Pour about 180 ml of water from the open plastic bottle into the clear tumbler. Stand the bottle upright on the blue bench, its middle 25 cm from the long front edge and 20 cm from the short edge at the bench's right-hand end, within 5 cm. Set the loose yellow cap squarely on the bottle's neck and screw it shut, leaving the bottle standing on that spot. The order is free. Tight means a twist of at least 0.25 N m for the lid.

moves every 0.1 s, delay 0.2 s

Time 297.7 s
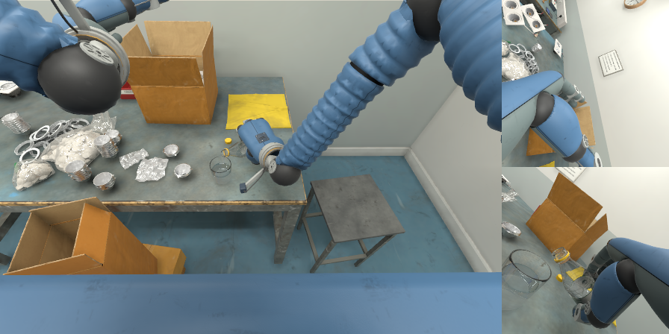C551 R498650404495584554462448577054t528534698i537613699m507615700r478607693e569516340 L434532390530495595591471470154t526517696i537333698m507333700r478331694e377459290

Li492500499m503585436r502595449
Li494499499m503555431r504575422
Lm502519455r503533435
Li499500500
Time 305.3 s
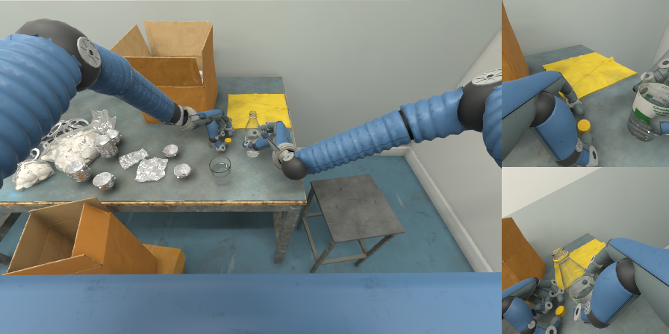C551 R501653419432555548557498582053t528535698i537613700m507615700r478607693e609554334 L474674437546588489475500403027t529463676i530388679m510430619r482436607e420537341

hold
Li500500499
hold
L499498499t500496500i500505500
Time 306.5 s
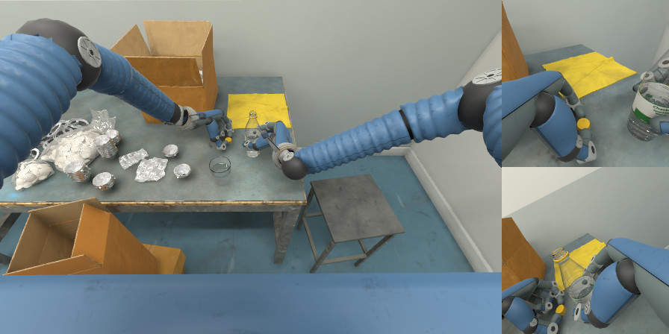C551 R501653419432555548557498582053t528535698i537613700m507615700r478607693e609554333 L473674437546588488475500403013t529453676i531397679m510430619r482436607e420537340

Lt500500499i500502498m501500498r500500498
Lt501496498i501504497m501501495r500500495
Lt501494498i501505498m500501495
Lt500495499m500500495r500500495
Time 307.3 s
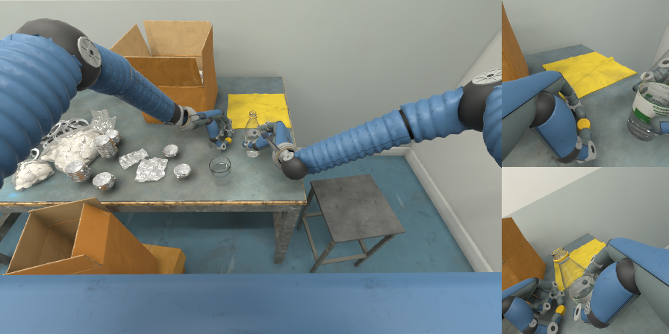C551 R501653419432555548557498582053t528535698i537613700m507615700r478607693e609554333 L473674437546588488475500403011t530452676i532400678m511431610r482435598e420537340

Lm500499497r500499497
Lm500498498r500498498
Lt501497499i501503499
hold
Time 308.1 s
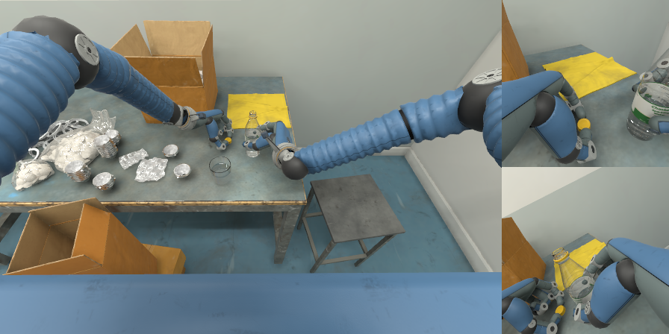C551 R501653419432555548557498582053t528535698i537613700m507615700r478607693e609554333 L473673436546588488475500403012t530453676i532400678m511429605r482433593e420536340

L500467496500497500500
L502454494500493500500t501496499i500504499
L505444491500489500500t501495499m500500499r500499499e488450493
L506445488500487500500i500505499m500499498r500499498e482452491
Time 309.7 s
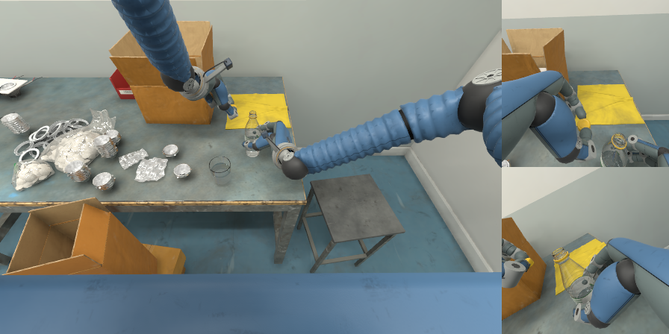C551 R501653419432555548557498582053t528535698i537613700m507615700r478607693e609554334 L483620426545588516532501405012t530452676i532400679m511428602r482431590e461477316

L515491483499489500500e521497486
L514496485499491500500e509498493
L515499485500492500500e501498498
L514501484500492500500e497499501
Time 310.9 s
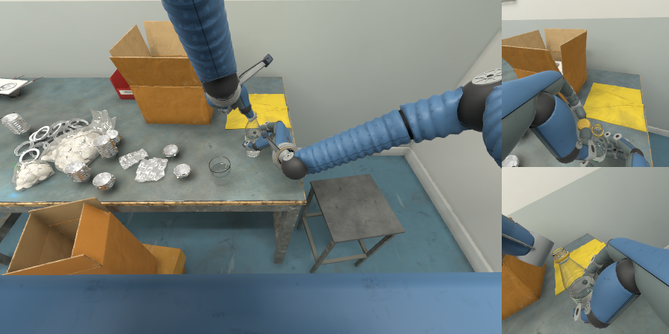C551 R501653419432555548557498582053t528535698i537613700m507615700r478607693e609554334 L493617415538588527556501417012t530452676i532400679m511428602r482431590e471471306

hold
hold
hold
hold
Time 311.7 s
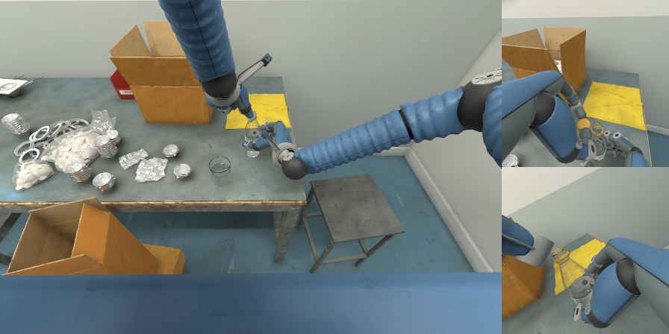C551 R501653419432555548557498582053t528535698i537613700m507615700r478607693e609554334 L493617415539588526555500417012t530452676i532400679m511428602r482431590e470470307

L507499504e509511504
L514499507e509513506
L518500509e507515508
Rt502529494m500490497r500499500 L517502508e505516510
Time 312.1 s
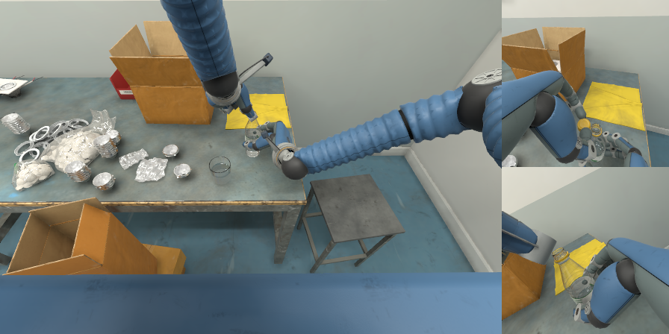C551 R501653419432555548557498582053t528535698i537613700m507615700r478607693e609554334 L495617416539588526555500417012t530452676i532400679m511428602r482431590e470471307

L512504506e503515510
L506503503501500500500e502513509
Le500510508
L500499499
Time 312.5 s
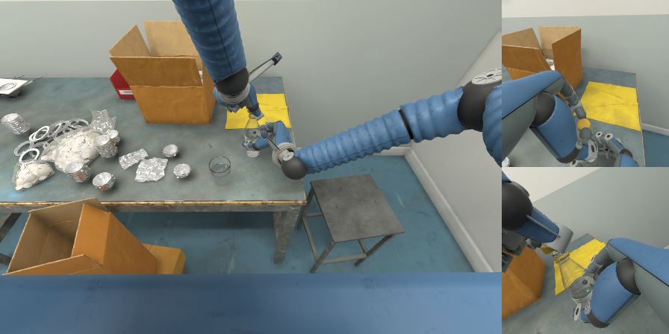C551 R501653419432555548557498582053t528535698i537613700m507615700r478607693e609554334 L500618419539589525555500417012t530452676i532400679m511428602r482431590e472474308

hold
hold
hold
Le501507505
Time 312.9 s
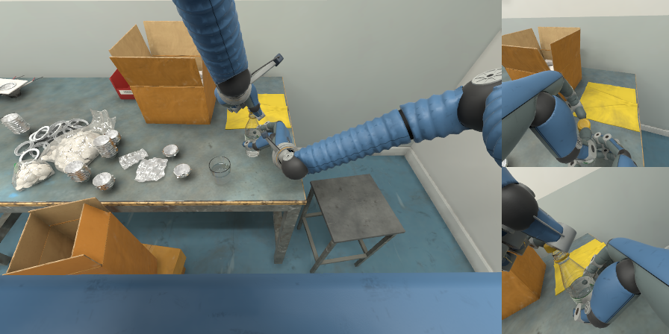C551 R501653419432555548557498582053t528535698i537613700m507615700r478607693e609554334 L501619419539588526555500417012t530452676i532400679m511428602r482431590e471474309

L499499498e498507506
L499500498e495507508
L499502498e492508510
L499503498e491509512
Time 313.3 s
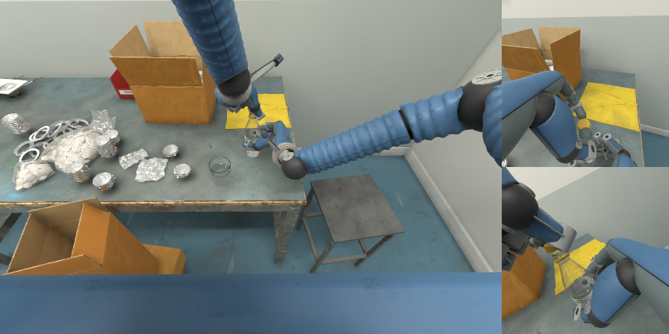C551 R501653419432555548557498582053t528535698i537613700m507615700r478607693e609554334 L501619419539588526555500417012t530452676i532400679m511428602r482431590e471474309

L499504499e489510513
L499504499e489510513
L498504499e488510513
L499504499e488510513
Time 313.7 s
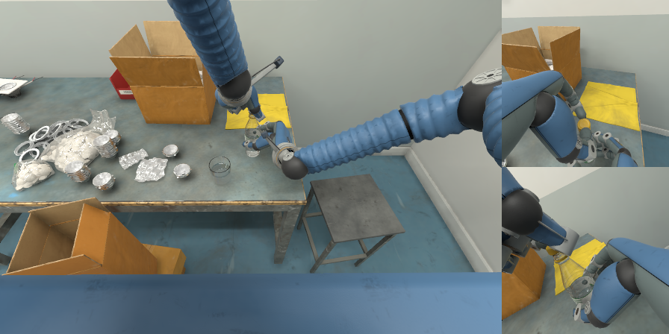C551 R501653419432555548557498582053t528535698i537613700m507615700r478607693e609554334 L501620419539588526555501417012t530452676i532400679m511428602r482431590e467475311

L499504498e488510513
L499504499e487511513
L498503498e487511513
L499504498e487512513
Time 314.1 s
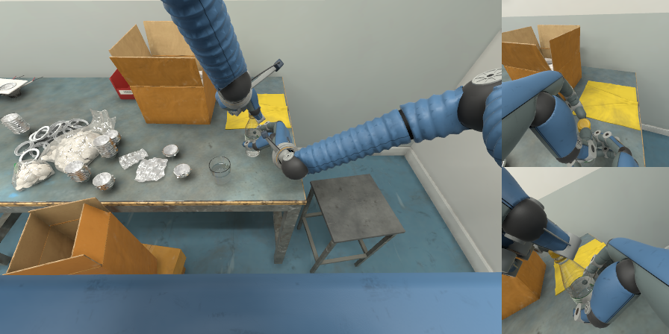C551 R501653419432555548557498582053t528535698i537613700m507615700r478607693e609554334 L501622419539588526555501417012t530452676i532400679m511428602r482431590e463476314

L498505498e487512513
Le489512512
L499498498e505505502
Le509504500
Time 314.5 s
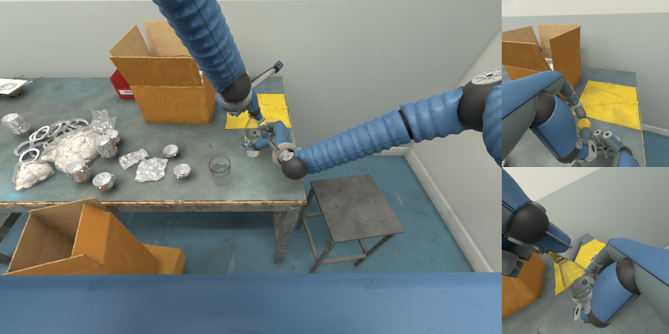C551 R501653419432555548557498582053t528535698i537613700m507615700r478607693e609554334 L501623420539588527556501417012t531451675i532400678m511428602r482431590e459477317

hold
hold
hold
hold
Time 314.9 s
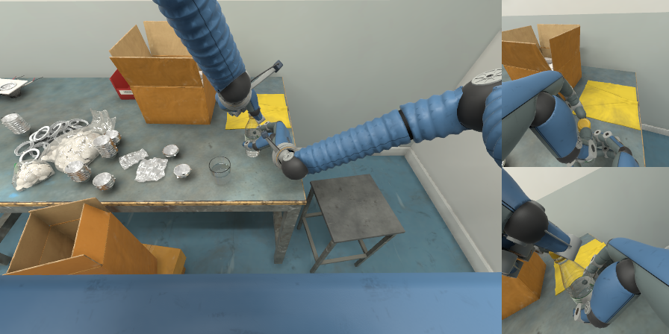C551 R501653419432555548557498582053t528535698i537613700m507615700r478607693e609554334 L501623419539588526555500417012t531451675i532400678m511428602r482431590e459477317

L499499498500505500500e480508512
L498499499500512500500e458510519
L497499500500518500500
L496499501500523499500t500494498i501507497
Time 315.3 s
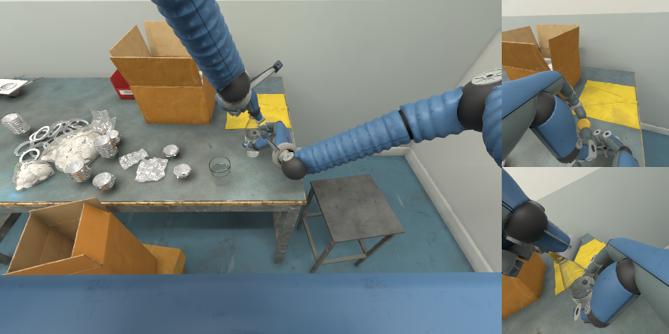C551 R501653419432555548557498582053t528535698i537613700m507615700r478607693e608554334 L501622419539588525553500415012t531451676i532400678m511428602r482431590e458477317

L498499501500525499500
L498499501500526498500
L498499501500526498500
L498499500500526498500
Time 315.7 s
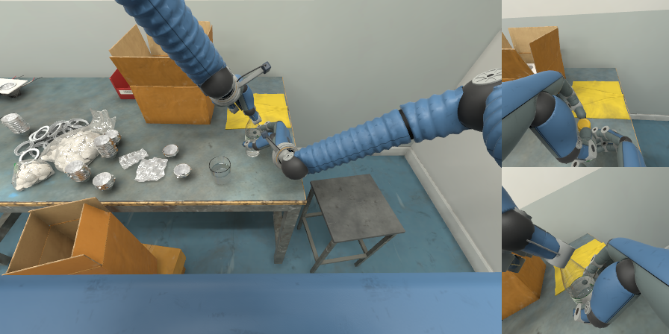C551 R502653419432555548557498582053t528535698i537613700m507615700r478607693e609554334 L501622419544589513528500404012t531451675i532400678m511428602r482431590e436479324

L497499501501526498500
R499498499 L498499500501526498500
L497499501501526499500
L498499501501526499500
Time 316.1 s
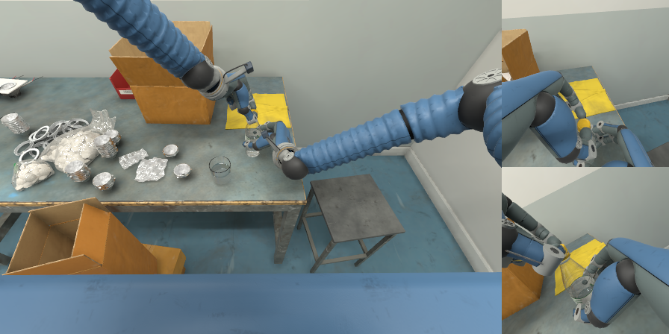C551 R502653419432555548557498582053t528535698i537613700m507615700r478607693e609554334 L502622419546589499499500400012t530451675i532400678m511428602r482431590e417486328

L498499501501525499500
L498499501501525498500
L498499501501525498500
L498499501501525498500
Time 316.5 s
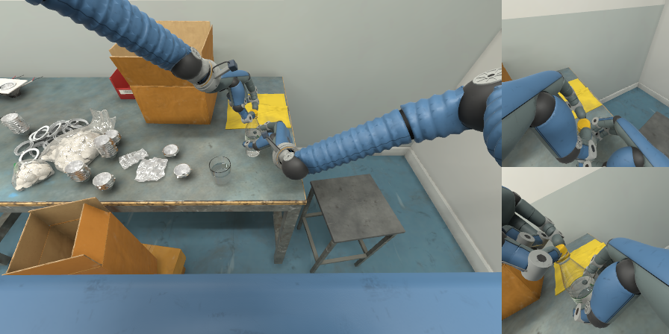C551 R502653419432555548557498582053t528535698i537613700m507615700r478607693e609554334 L502622419544589487473499404012t530452675i532400678m511428602r482431590e408494330

L498499501501523498500
L499499500500519498500
L499499499500512499500
L499499498501506499500
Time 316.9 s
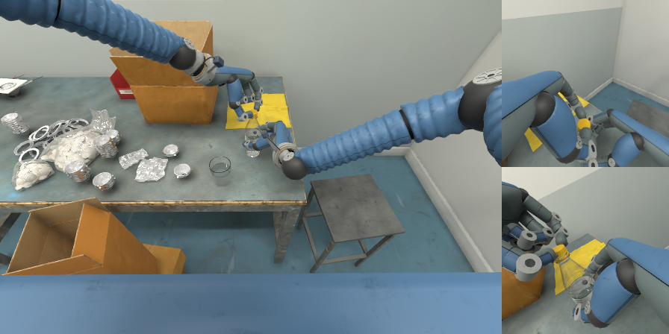C551 R502653419432555548557498582053t528535698i537613700m507614700r478607693e609553334 L502622419539589475447500415012t530452675i532400678m511428602r482431590e401506333

R500498499 L500499498501502499500
hold
hold
L499499499
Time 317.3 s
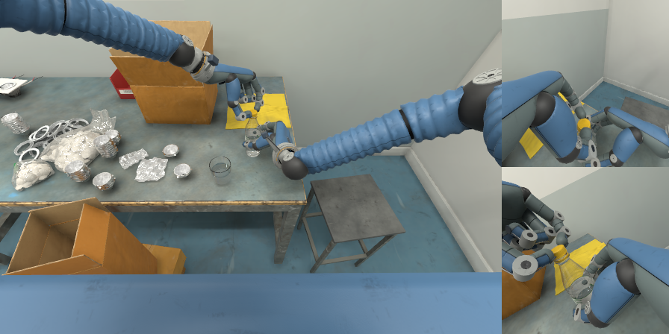C551 R502653419432555548557498582053t528534698i537613700m507614700r478607693e609554334 L501622419538588472441500419012t530452675i532400678m511428602r482431590e400511334

Lt499496501i501504501
Lt500505511i498489514m500506516r500501501
L500499498t498527521i499465522m498490561r500502504
Lt496552520i504444517m498438591r500504510
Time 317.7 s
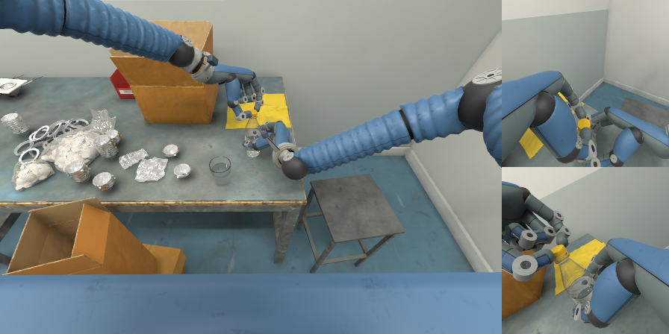C551 R502653419432555548557498582053t528535698i537613700m507614700r478607693e609554334 L501622419538588472441501419012t530452677i532399680m511428602r482431590e400512334

Lt498550509i510450504m501412573r500503512
Lt499536499i509474497m502421530r500502511
Li506491498
Lt499507498m501483498
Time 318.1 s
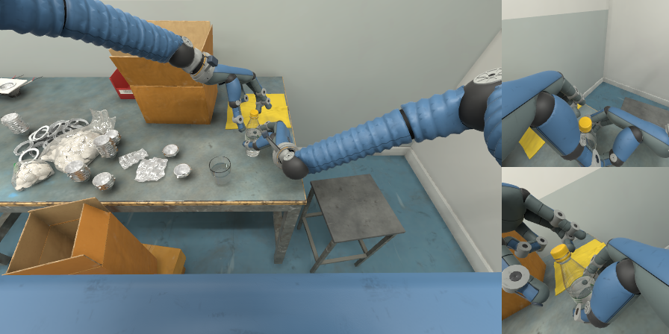C551 R502653419432555548557498582053t528535698i537613700m507614700r478607693e610553333 L501623418538588472441501419131t527506699i538337700m510359700r482435602e400512334

Lt499503499
hold
Lt500501500
hold
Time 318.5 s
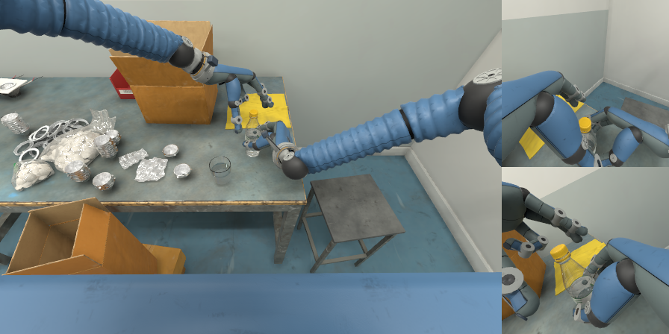C551 R502653419432555548557498582053t528535698i537613700m507614700r478607693e609553333 L501623418538588473441501419154t526518696i541334699m511332699r482436606e400512334

hold
hold
hold
Le500514503
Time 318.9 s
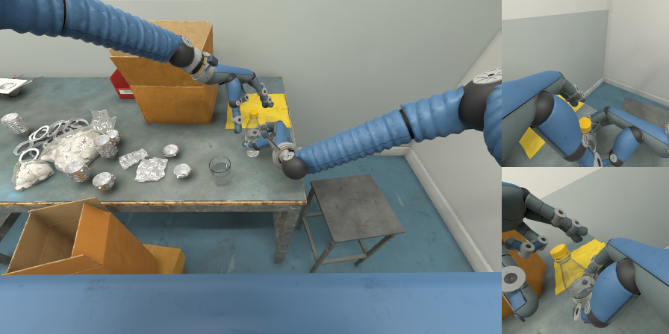C551 R502653419432555548557498582053t528535698i537613700m507614700r478607693e609553333 L501623418538588472441501419154t527518696i541334699m511332699r482436606e400512334

Le494521503
Le491525503
Le491528504
Le490529503
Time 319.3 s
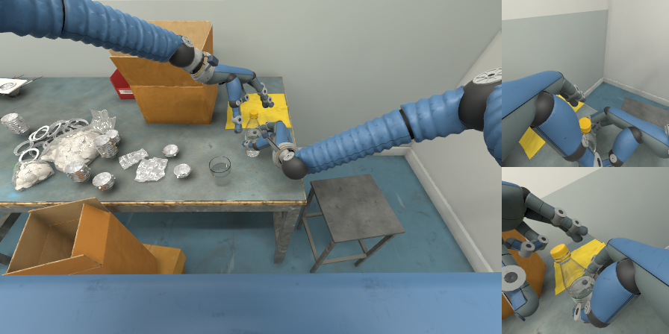C551 R502653419432555548557498582053t528535698i537613700m507614700r478607693e609553333 L501622418538588472441500419154t527518696i541334699m511332699r482436606e398513334

Le488532502
Le489532502
Le490534502
Le490535501
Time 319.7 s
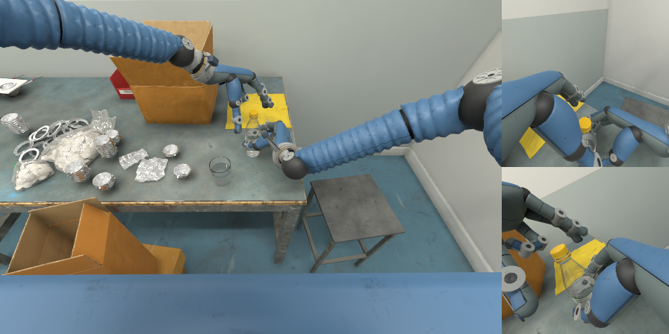C551 R502653419432555548557498582053t528535698i537613700m507614700r478607693e609553333 L501623418538588472441500419154t527518696i541334699m511332699r482436606e394519334

Le492534501
Le493536501
Le494538501
Le495539501
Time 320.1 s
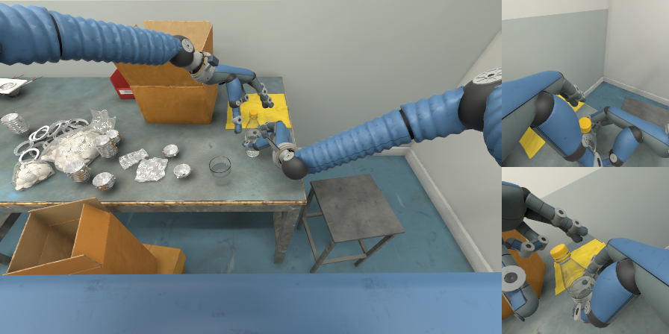C551 R502653419432555548557498582053t528535698i537613700m507614700r478607693e609553333 L501623418538588472441500419154t527518696i541334699m511332699r482436606e389526334

Re497501501 Le497539500
Lt500495502i500503501m500504501e497540499
L500499498500499500500t500487502i500511501m500512501
R501499499 Lt500487501i500511500m500513500
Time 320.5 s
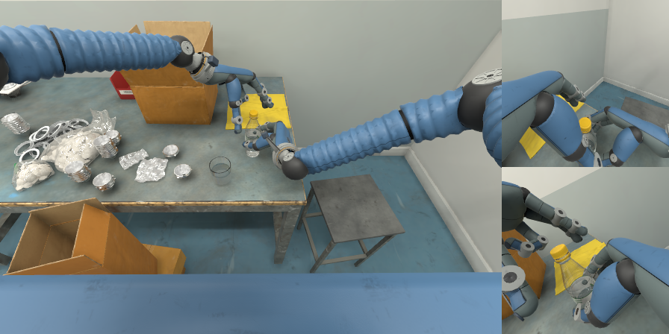C551 R502653419432555548557498582053t528535698i537613700m507614700r478607693e609553334 L501623419538588472441500419154t527517697i541335699m511333699r482436606e385537333

L500497499500498501500t499488500i501509499m500511500
R501501500 L500497498501497502500t499490500i501509500m500512500
L501496498501495503500t500488500i500512500m500512500
R501502499 L501496498501493503500t500488500i500511500m500512500e505489502
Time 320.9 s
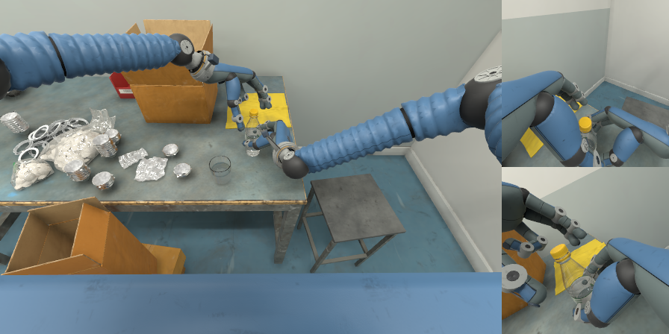C551 R502652419432555548557498582053t529535698i537613700m507614700r478607693e610552334 L501622419538589473442500418127t526501698i542348700m511347700r482436606e384539332

L500495498501492504500t500490500i500510500m500512500
L500496498501491505500t500490500i500511500m500512500
Rt500529493m500492498r500499501 L500495497501490506500t500491500i500511500m500512500
L500495497501490506500t500491500i500511500m500512500
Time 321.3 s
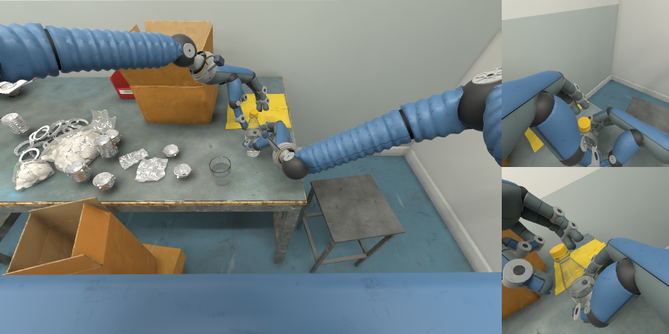C551 R502653419432555548557498582053t530535698i537613700m507614699r478607693e609554334 L501622419536590477450498414093t526485698i542365700m511366700r482436606e384532332

Rt499529493i500482495r500501501 L501494497501490506500t500491500i500512500m500512500
Rr500503501 L501495497501490506500t500491500i500512500m500512500
L501495497501490506500t500491500i500513500m500512500
Rr500500499 L500495497501490506500t500490500i500511500m500505500
